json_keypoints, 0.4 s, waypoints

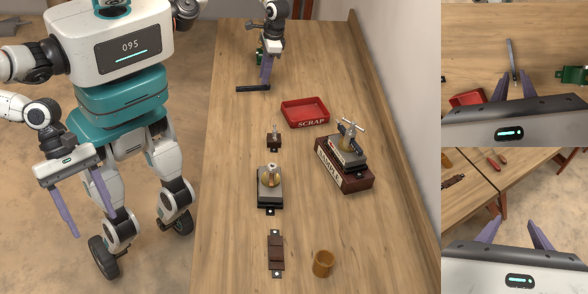R 519 -318 174, 59 0 -81, 0 -100 0, 75. L 198 474 52, -5 -9 -99, -85 53 0, 30. Base. Camera 1167 -468 979, -57 44 -69, 61 80 1
{"right": {"points": [448.0, -318.4, 270.8, 518.5, -270.7, 173.7, 518.6, -366.1, 173.7]}, "left": {"points": [203.6, 484.5, 171.0, 176.2, 486.7, 51.5, 218.9, 460.4, 51.7]}, "base": [0.0, 0.0, 0.000]}

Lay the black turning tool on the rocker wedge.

{"right": {"points": [448.2, -318.3, 270.7, 518.7, -270.6, 173.6, 518.7, -366.0, 173.6]}, "left": {"points": [207.0, 481.2, 136.4, 178.8, 483.7, 17.1, 221.5, 457.4, 17.0]}}
